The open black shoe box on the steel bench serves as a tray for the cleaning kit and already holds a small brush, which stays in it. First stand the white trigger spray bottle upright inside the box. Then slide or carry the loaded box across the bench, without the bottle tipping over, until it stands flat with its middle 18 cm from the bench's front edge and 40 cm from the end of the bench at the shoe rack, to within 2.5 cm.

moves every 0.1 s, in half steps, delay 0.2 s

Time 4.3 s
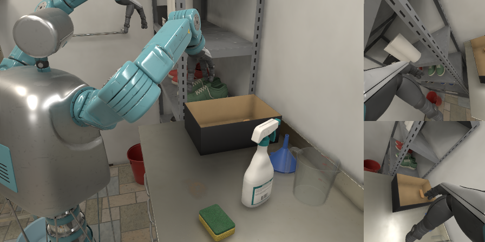C528 R510579464500600500554500584096t515488623i521606624m504606625e473552379 L449551555500600500447500415096t515512623i521394624m504394625e371535541

hold
L500498500
R500502500e500496498 L500494500e505504507
Re500490496 L500486498e511504509
Re503486494 L500480498e511500507
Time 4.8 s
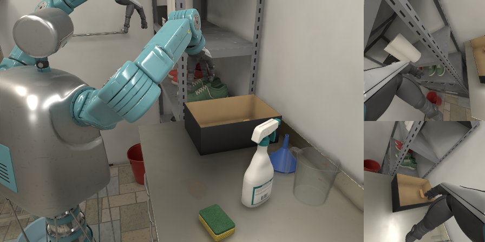C528 R511579464500600500554500584096t515488623i521606624m504606625e473552379 L449550555500600500447500415096t515512623i521394624m504394625e371535541

Re503482494 L498476498e510494503
Re501478494 L498472500e508488501
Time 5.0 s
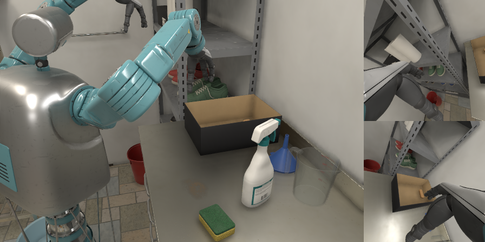C528 R511579464500600500554500584096t515488623i521606624m504606625e473551379 L449549555500600500447500415096t515512623i521394624m504394625e372535542

R500502500e501472492 L500468500e508482499
Re503468492 L500464500e508478497
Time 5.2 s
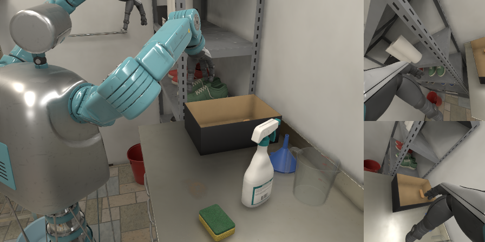C528 R511579464500600500554500584096t515488623i521606624m504606625e473549378 L449546555500600500447500415096t515512623i521394624m504394625e373535542

Re503466492 L500460500e509474495
Re503466492 L500458500e509472493
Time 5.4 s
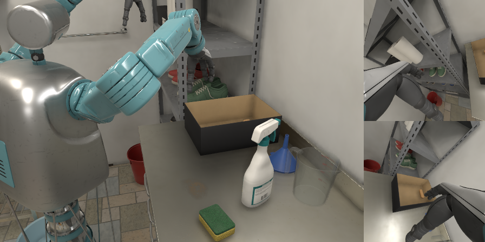C528 R511579464500600500554500584096t515488623i521606624m504606625e473546377 L449543555500600500447500415096t515512623i521394624m504394625e374533542

Re503464494 L500458500e509470493
Re503462494 L502458500e509470493
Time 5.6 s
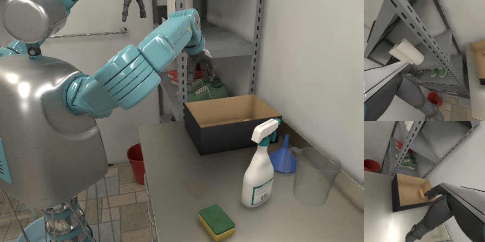C528 R511579464500600500554500584096t515488623i521606624m504606625e473543376 L449538555500600500447500415096t515512623i521394624m504394625e375530542

Re505460494 L502458500e509470493
Re504462496 L500460500e507470493
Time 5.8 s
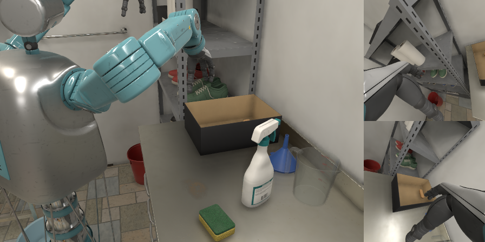C528 R511579464500600500554500584096t515488623i521606624m504606625e474539375 L449534555500600500447500415096t515512623i521394624m504394625e376527541

Re504464498 L500462502e507472493
Re504468498 L502464502e507474493
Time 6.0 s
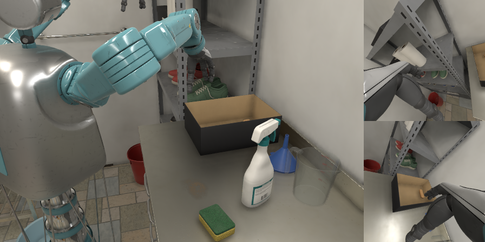C528 R511579464500600500554500584096t515488623i521606624m504606625e474535375 L449529555500600500447500415096t515512623i521394624m504394625e377523540

R500498500e504472498 L502468500e507478495
Re504476498 L500474500e507482495
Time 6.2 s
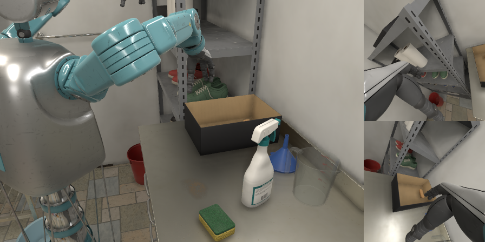C528 R511579464500600500554500584096t515488623i521606624m504606625e475531375 L449525555500600500447500415096t515512623i521394624m504394625e378520539

R500498500e502480500 L500480502e506488497
Re502484500 L500484502e508492497
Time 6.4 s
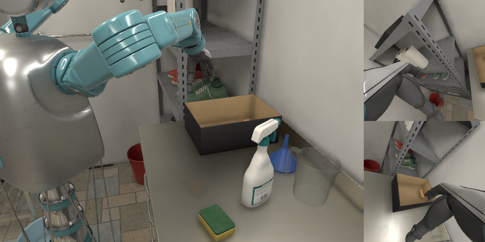C528 R511579464500600500554500584096t515488623i521606624m504606625e475528374 L449522555500600500447500415096t515512623i521394624m504394625e378518538

L502490500e508498497
Le508504497
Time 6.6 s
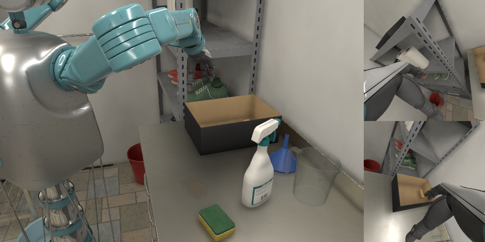C528 R511579464500600500554500584096t515488623i521606624m504606625e475525374 L449519555500600500447500415096t515512623i521394624m504394625e379516538

L500498500
hold
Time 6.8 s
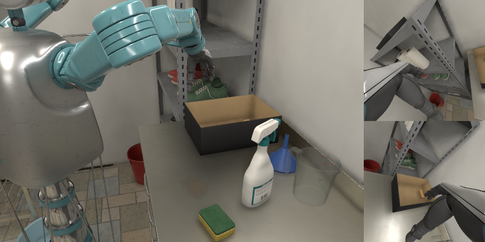C528 R511579464500600500554500584096t515488623i521606624m504606625e476524374 L449518555500600500447500415096t515512623i521394624m504394625e380516538

hold
hold
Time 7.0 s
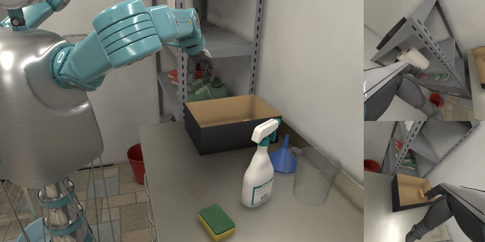C528 R511579464500600500554500584096t515488623i521606624m504606625e476524374 L450518555500600500447500415096t515512623i521394624m504394625e381517538

R511500487500490496500t500502501i500498501m500497500
R525502474501480494500t500508501i500492501m500492500
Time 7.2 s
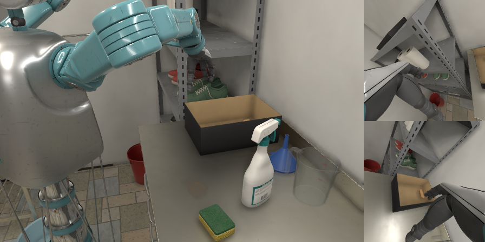C528 R511579464500600500554500584096t515488623i521606624m504606625e476524374 L449518555500600500447500415096t515512623i521394624m504394625e381516537

R534502463501472492500t500511501i500489501m500488500
R539504458501468490500t500512500i500488500m500488500
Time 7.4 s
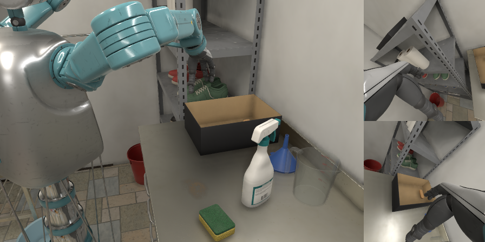C528 R512579462502600500549499587096t515489624i521604625m504604625e475525374 L449518555500600500447500415096t515512623i521394624m504394625e381516537

R541504456499466488500t500512500i500489500m500488500
R541504456499466488500t500512500i500489500m500488500
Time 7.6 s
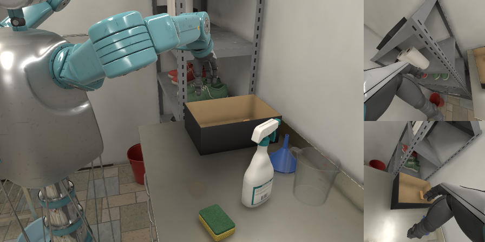C528 R516579458505600501540497592083t515498624i521595626m504596625e474528371 L449518555500600500447500415096t515512623i521394624m504394625e381516537

R541506456499464490500t500512500i500488500m500488500
R541506456499464490500t500506500i500498500m500499500
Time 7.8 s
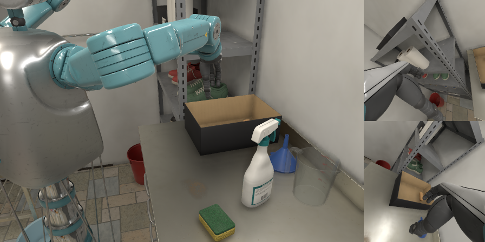C528 R520580453509600502528496596069t515505624i521588626m504589625e473532369 L449518555500600500447500415096t515512623i521394624m504394625e381516537

R541506456499466488500t501515498i500492499m500497499
R541504456499466488500t500502500i500497500m500497500
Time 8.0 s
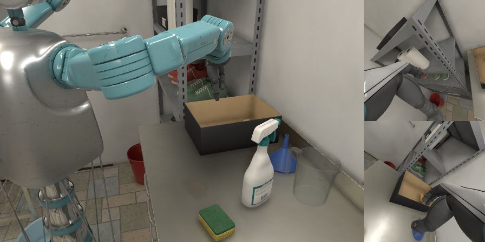C528 R525580449512599503515495599054t515512624i521581626m504582625e474536368 L449518555500600500447500415096t515512623i521394624m504394625e381516537

R541504456499466488500t500506500i500493500m500495500
R543504456499466488500t499496500i500501500m500498500
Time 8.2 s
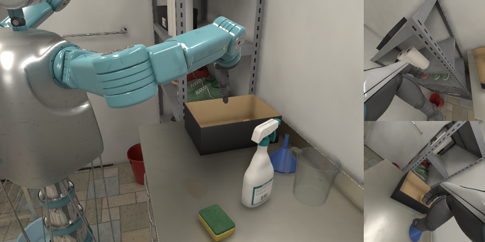C528 R529581444515599505503494600046t516519624i521578625m504582625e474540367 L450518555500600500447500415096t515512623i521394624m504394625e381516537

R543506456499466488500t500497500m500499500
R541506456499466488500
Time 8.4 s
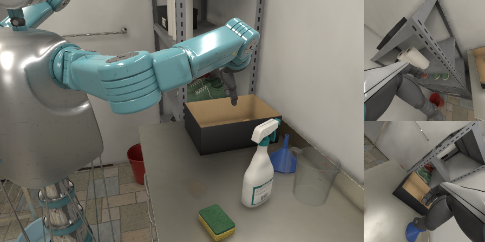C528 R534581439519598508490494599043t515519624i521576625m504579625e476542368 L449518555500600500447500415096t515512623i521394624m504394625e381516537

R541504456499464490500
R541506456499464490500
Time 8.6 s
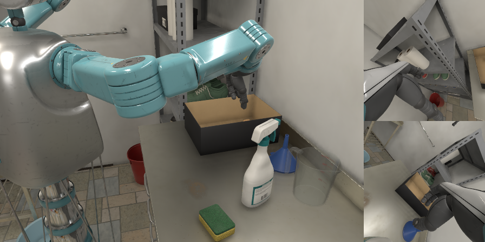C528 R538582435522597510477495597047t515516624i521578625m504578625e478545369 L449518555500600500447500415096t515512623i521394624m504394625e381516537

R543506456499466488500
R543506456499468488500
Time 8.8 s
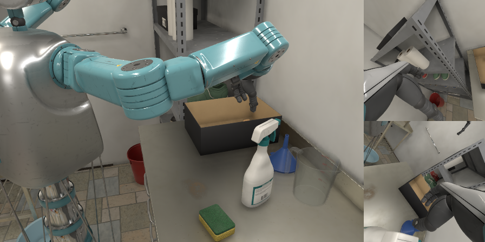C528 R543582430523596514464495593048t515516624i521578625m504578625e481547371 L449518555500600500447500415096t515512623i521394624m504394625e381516537

R538504460499470490500
R530504467499476492500
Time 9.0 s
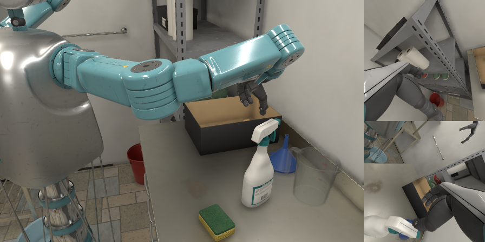C528 R547583426526595517453497588048t515516624i521578625m504578625e484548373 L450518555500600500447500415096t515512623i521394624m504394625e381516537

R518502482499486494500
hold
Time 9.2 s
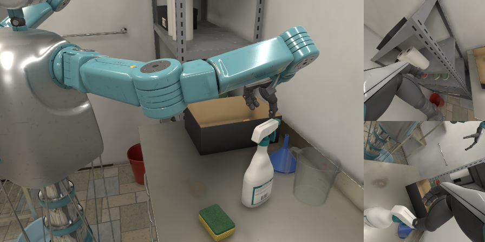C528 R551583422527594520444498583048t515516624i521578625m504578625e488549377 L449518555500600500447500415096t515512623i521394624m504394625e381516537

hold
hold
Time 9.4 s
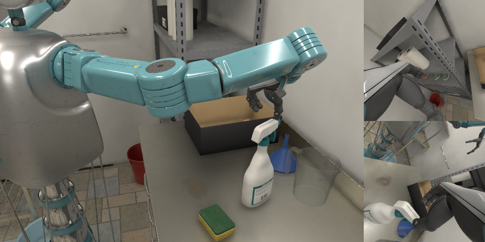C528 R553584421527594521440500580048t515516624i521578625m504578625e490550379 L450518555500600500447500415096t515512623i521394624m504394625e381516537

R500516502t500502500i500498500m500498500
R502534504t500505500i500497500m500499500
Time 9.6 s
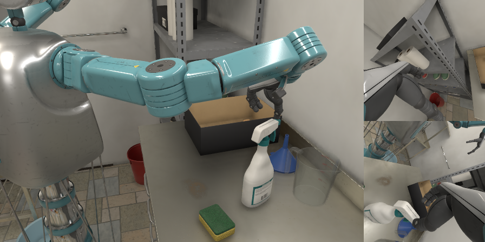C528 R553583421528594521440500580048t515516624i521578625m504578625e490550379 L449518555500600500447500415096t515512623i521394624m504394625e381516537

R502550502t500501500i500498500m500499500
R500560502t500505500i500497500m500498500
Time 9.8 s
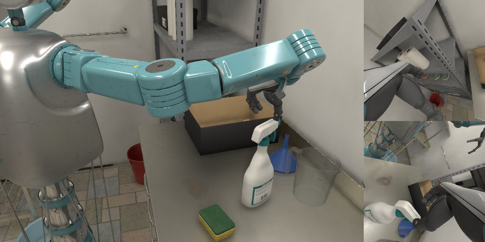C528 R553586421528594520441500580046t515516624i521577625m504577625e490550379 L449518555500600500447500415096t515512623i521394624m504394625e381516537

R500554502t500501500i500498500
R500540500t500506500i500493500m500493500
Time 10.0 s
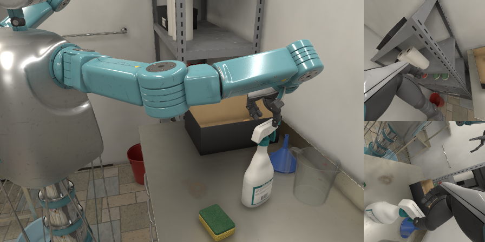C528 R553591421528594520440500580043t515518624i521576625m504577625e490550378 L449518555500600500447500415096t515512623i521394624m504394625e381516537

R500522500t500510500i500489500m500488500
Rt500510500i500489500m500488500
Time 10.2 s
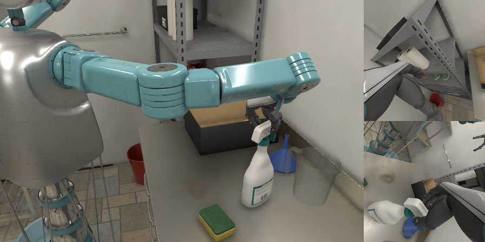C528 R553597421528594520441500580040t516520624i521574625m504575625e489551378 L449518555500600500447500415096t515512623i521394624m504394625e381516537

Rt500509500i500495500m500495500
Rt500498500i501500500m500498500
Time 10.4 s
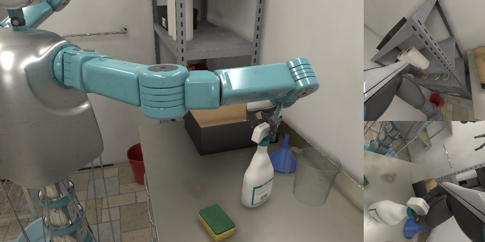C528 R553599421528594520441500580026t516526624i521567625m504567625e489551378 L449518555500600500447500415096t515512623i521394624m504394625e381516537

Rt500510497i500492498m500496498
Rt502521492i499484494m500492496
R500500500t503530488i498480492m500490496
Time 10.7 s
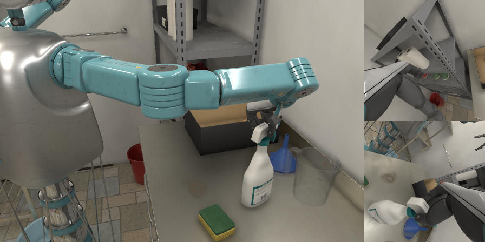C528 R553599421528594520440500580022t516528624i522565626m504565626e489551378 L449518555500600500447500415096t515512623i521394624m504394625e381516537

hold
Ri499480492m501489496
hold
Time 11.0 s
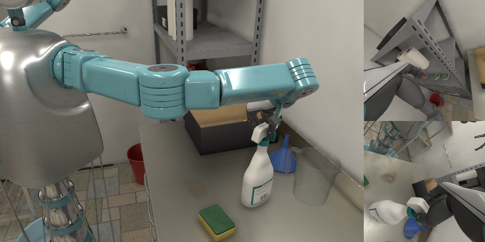C528 R553599421528594520440500580018t516530624i521563625m504564625e489551378 L450518555500600500447500415096t515512623i521394624m504394625e381516537

hold
R500488500
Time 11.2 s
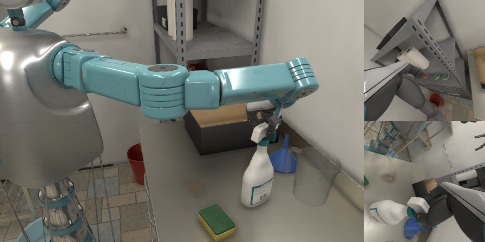C528 R553599421528594520440500580018t516530624i520563625m504563625e489551378 L449518555500600500447500415096t515512623i521394624m504394625e381516537

R500474500
R500454500
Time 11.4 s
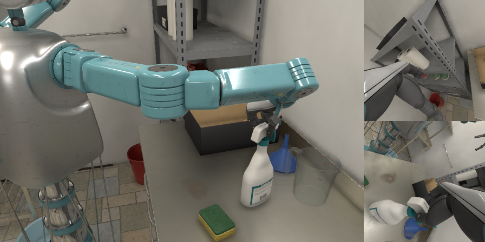C528 R553599421528594520440500580018t516530624i520563625m505563625e489551378 L449518555500600500447500415096t515512623i521394624m504394625e381516537

R498436502500500500500
R496410502
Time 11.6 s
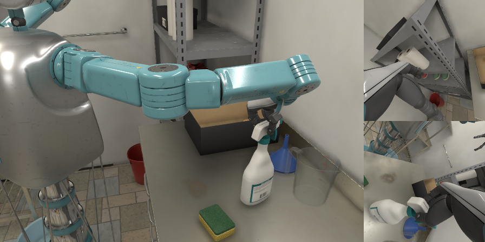C528 R553596421528594520440500580018t517530624i520563625m505563625e489551378 L450518555500600500447500415096t515512623i521394624m504394625e381516537

R496398502500502500500
R497396508500506500500t501529488
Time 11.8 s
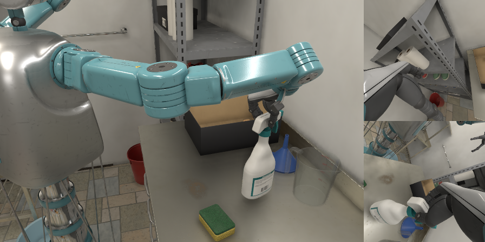C528 R553589421528594520441500580018t517530624i520563625m505563625e490550378 L450518555500600500447500415096t515512623i521394624m504394625e381516537

R496402518500510500500
R494414534500514500500
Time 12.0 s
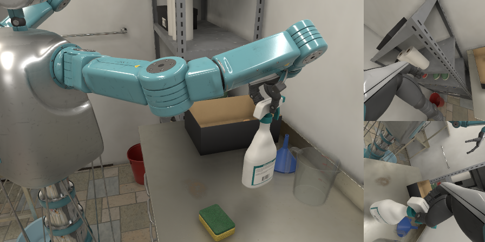C528 R553578421528594519441501581018t517530624i520563625m505563625e491549379 L450518555500600500447500415096t515512623i521394624m504394625e381516537

R493428548502518500500
R491444563502520500500
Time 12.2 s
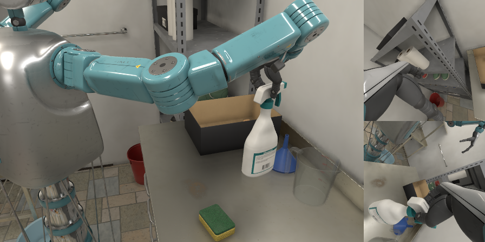C528 R553569423528594518445501583018t516530624i520563625m505563625e492549382 L450518555500600500447500415096t515512623i521394624m504394625e381516537

R490458575502520500500
R489476587500522500500
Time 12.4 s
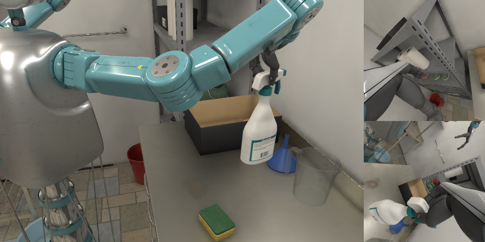C528 R552562429529594516451500587018t516530624i520563625m505563625e494549384 L450518555500600500447500415096t515512623i521394624m504394625e381516537

R488488597500524500500
R487496605502524498500
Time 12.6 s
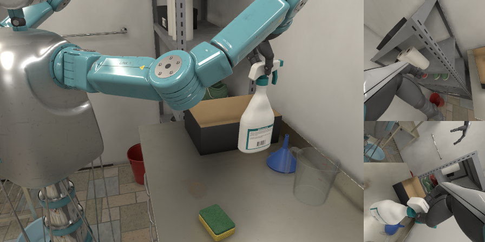C528 R551559437530594514458500591018t516530624i520563625m505563625e496549386 L450518555500600500447500415096t515512623i521394624m504394625e381516537

R487498607502526498500
R487500607502526500500
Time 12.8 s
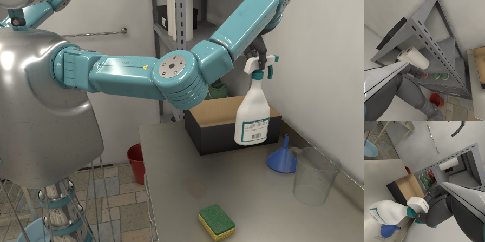C528 R550559448531594510466501594018t516530624i520563625m505563625e497549388 L450518555500600500447500415096t515512623i521394624m504394625e381516537

R487500607502526500500
R487500605502524500500
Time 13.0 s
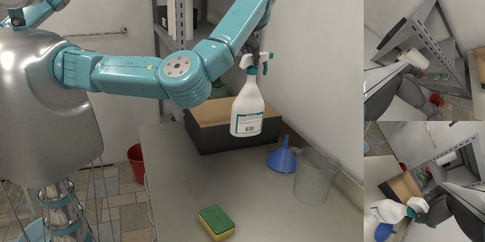C528 R549559459533594507475501597018t516530624i520563625m505563625e499550391 L450518555500600500447500415096t515512623i521394624m504394625e381516537

R487498605502524500500t500529488m500490496
R485500607502526500500e526510575
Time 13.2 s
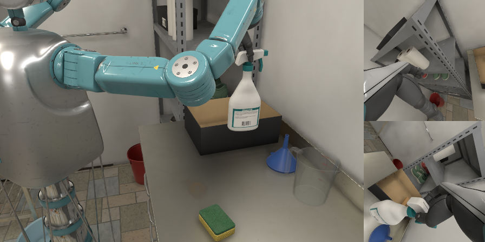C528 R548560470533594505484501599018t516530624i520563625m505563625e502552397 L450518555500600500447500415096t515512623i521394624m504394625e381516537

R485500607500526498500
R487500603500524498500
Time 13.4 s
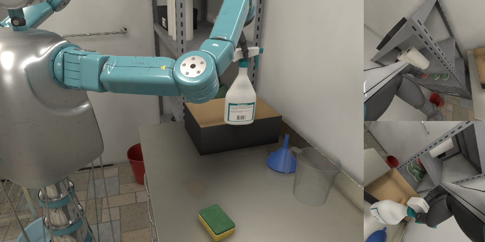C528 R547560481533594502493500600018t516530624i520563625m504563625e506554405 L450518555500600500447500415096t515512623i521394624m504394625e381516537

R487500601500524500500
R489500589502520500500
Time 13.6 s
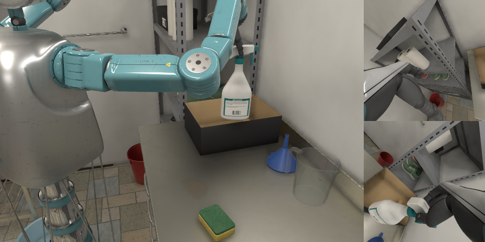C528 R546561493534594498503501600018t515530624i520563625m504563625e508555413 L450518555500600500447500415096t515512623i521394624m504394625e381516538

R490496573502512498500
R493496551
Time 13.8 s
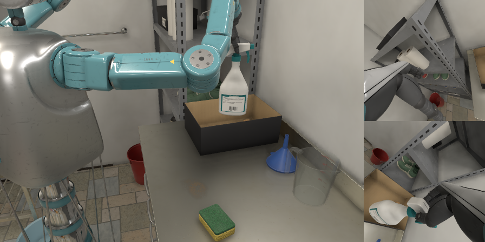C528 R545561503533594496511501599018t515530624i520563625m504563625e510555424 L450518555500600500447500415096t515512623i521394624m504394625e381516538

R494496534500502498500
R496498518
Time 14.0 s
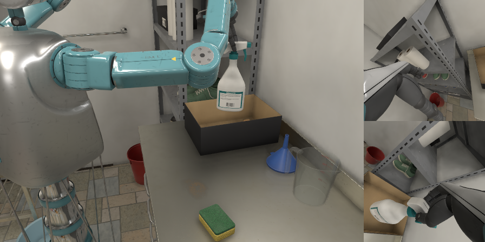C528 R544562510533594495515500599018t515530624i520563625m504563625e510555431 L450518555500600500447500415096t515512623i521394624m504394625e381516538

hold
hold
